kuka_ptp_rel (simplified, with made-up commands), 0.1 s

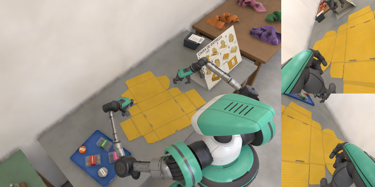R joints 62 40 -42 79 88 -72 -43, 601 -167 122, 5 12 -99, 41 90 13, 36, tips 15 12 112, 15 83 115, 6 44 74, -10 40 66, -22 39 60. L joints 50 44 -23 86 82 -80 -41, 575 240 136, 6 -11 -99, -51 85 -12, 31, tips 16 -15 113, 15 -79 114, 6 -44 74, -10 -40 66, -21 -39 59. Torso joints 232. Base. Camera -263 486 1378, 58 -23 -78, -46 -89 -7

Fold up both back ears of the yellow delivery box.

R: PTP_REL {A1 -0.65, A2 -0.76, A3 -0.01, A4 -1.73, A5 -0.08, A6 0.92, A7 -2.09}
R: GRIP(30.7)
R: SET_index({index_x 1.1, index_y -1.2, index_z -2.1})
L: PTP_REL {A1 2.72, A2 -3.33, A3 -1.85, A4 -6.36, A5 -0.14, A6 -0.64, A7 -5.15}
L: GRIP(32.3)
L: SET_thumb({thumb_x -0.7, thumb_y -2.7, thumb_z -1.7})
L: SET_index({index_x 0.0, index_y 1.2, index_z 1.2})
L: SET_middle({middle_x -1.0, middle_y 0.0, middle_z 0.6})
L: SET_ring({ring_x 1.0, ring_y 0.0, ring_z 0.7})
